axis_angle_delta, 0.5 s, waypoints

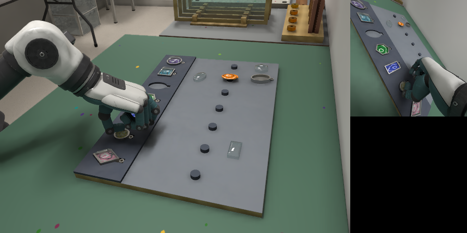R 484 -308 23, 1 -1 -100, 99 -14 1, 15, tips 16 26 105, 17 69 108, 7 43 74, -10 40 66, -21 39 60. Base. Camera 435 -773 380, 23 78 -59, 94 -34 -8

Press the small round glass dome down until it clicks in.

position: -0.2 0.1 -1.4; rotation: 0.51 0.86 -0.04 0.4; gripper: 1.8; thumb: 0.2 -0.3 0.4; index: -0.1 0.0 0.0; middle: 0.0 0.0 0.0; ring: 0.0 0.0 0.0; little: 0.1 0.0 -0.1
base: 0.0 0.0 0.0
